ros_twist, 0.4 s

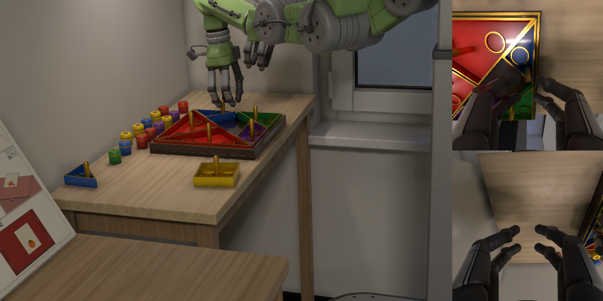R 445 -337 853, 17 0 -98, 0 100 0, 24, tips 18 -20 146, 18 20 146, -18 20 146, -18 -20 146. L 461 -142 806, -10 -1 -100, -2 -100 1, 24, tips 18 20 146, 18 -20 146, -18 -18 146, -18 18 146. Base. Camera -202 1566 1340, 35 -87 -34, -94 -35 -6

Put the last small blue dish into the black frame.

right_twist: {linear: {x: 0.000, y: 0.000, z: 0.000}, angular: {x: 0.00, y: 0.00, z: 0.00}}
right_gripper: {position: 0.024}
right_thumb: {thumb_x: 0.000, thumb_y: 0.000, thumb_z: 0.000}
right_index: {index_x: 0.000, index_y: 0.000, index_z: 0.000}
right_middle: {middle_x: 0.000, middle_y: 0.000, middle_z: 0.000}
right_ring: {ring_x: 0.000, ring_y: 0.000, ring_z: 0.000}
left_twist: {linear: {x: 0.028, y: 0.079, z: 0.057}, angular: {x: 0.08, y: -0.07, z: 0.50}}
left_gripper: {position: 0.024}
left_thumb: {thumb_x: 0.000, thumb_y: 0.000, thumb_z: 0.000}
left_index: {index_x: 0.000, index_y: 0.000, index_z: 0.000}
left_middle: {middle_x: 0.000, middle_y: -0.003, middle_z: 0.000}
left_ring: {ring_x: 0.000, ring_y: 0.002, ring_z: 0.001}
cmd_vel: {linear: {x: 0.000, y: 0.000}, angular: {z: 0.000}}
